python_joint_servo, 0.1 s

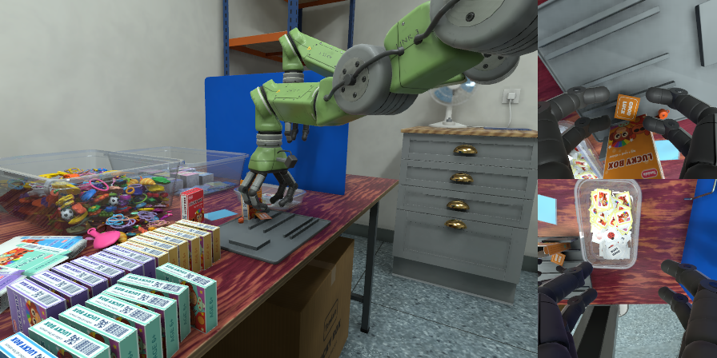R joints 4 2 67 45 117 152 -158, 551 -230 199, 0 1 -100, 1 -100 -1, 78, tips 18 -47 147, 18 47 147, -18 47 147, -18 -47 146. L joints -28 2 52 38 37 -114 -47, 500 -23 42, 0 0 -100, 37 93 0, 36, tips 19 26 131, 18 -26 130, -18 -26 131, -18 26 131. Torso joints 664. Base. Camera 98 622 269, 52 -83 -20, -85 -53 1
right.servo_j([0.071, 0.040, 1.175, 0.786, 2.036, 2.657, -2.761])
right.gripper.move(0.078)
right.move_thumb(0.018, -0.047, 0.147)
right.move_index(0.018, 0.047, 0.147)
right.move_middle(-0.018, 0.047, 0.147)
right.move_ring(-0.018, -0.047, 0.146)
left.servo_j([-0.485, 0.042, 0.914, 0.667, 0.654, -1.983, -0.815])
left.gripper.move(0.036)
left.move_thumb(0.019, 0.026, 0.131)
left.move_index(0.018, -0.026, 0.130)
left.move_middle(-0.018, -0.026, 0.131)
left.move_ring(-0.018, 0.026, 0.131)
torso.move(0.664)
base.move(0.000, 0.000, 0.000)

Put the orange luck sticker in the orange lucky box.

left.servo_j([-0.483, 0.072, 0.868, 0.656, 0.634, -1.945, -0.864])
left.move_thumb(0.019, 0.027, 0.131)
left.move_index(0.018, -0.026, 0.131)
